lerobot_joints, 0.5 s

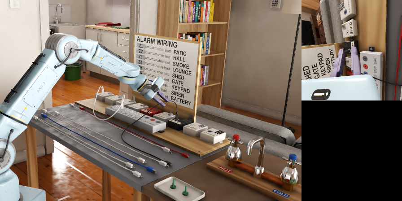R joints 27 36 -2 82 -71 45 -53, 607 -411 929, 21 -74 -64, -73 32 -60, 17. Torso joints 357. Base. Camera -759 -726 1344, 93 25 -28, 27 -96 4
{"j1.pos": 26.7, "j2.pos": 36.3, "j3.pos": -2.1, "j4.pos": 82.2, "j5.pos": -70.9, "j6.pos": 45.0, "j7.pos": -52.8, "grip.pos": 24, "t1.pos": 357.0, "forward.pos": 0.0, "left.pos": 0.0, "turn_left.pos": 0.0}

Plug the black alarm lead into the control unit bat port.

{"j1.pos": 30.5, "j2.pos": 33.2, "j3.pos": -2.7, "j4.pos": 85.1, "j5.pos": -60.5, "j6.pos": 48.6, "j7.pos": -25.1, "grip.pos": 24, "t1.pos": 356.8, "forward.pos": 0.0, "left.pos": 0.0, "turn_left.pos": 0.0}
